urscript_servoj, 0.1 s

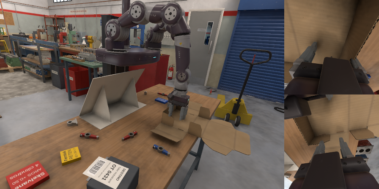R joints -11 58 22 89 0 12 -85, 439 -117 81, -1 0 -100, 100 9 -1, 50. L joints -28 60 40 69 1 11 -60, 391 13 18, 0 0 -100, -100 -5 0, 94. Torso joints 840. Base. Camera 699 -810 463, -54 76 -36, 80 60 7
servoj([-0.1892, 1.0067, 0.3829, 1.5471, 0.0084, 0.2140, -1.4756]) # right
rq_move(119) # right
servoj([-0.4872, 1.0500, 0.6929, 1.2106, 0.0155, 0.1883, -1.0536]) # left
rq_move(1) # left
set_torso([0.840])
set_base([0.000, 0.000, 0.0000])

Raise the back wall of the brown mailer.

servoj([-0.1894, 1.0078, 0.3852, 1.5462, 0.0165, 0.2043, -1.4833]) # right
rq_move(94) # right
servoj([-0.4886, 1.0665, 0.6916, 1.1982, 0.0118, 0.1817, -1.0491]) # left
set_base([0.000, 0.000, 0.0001])
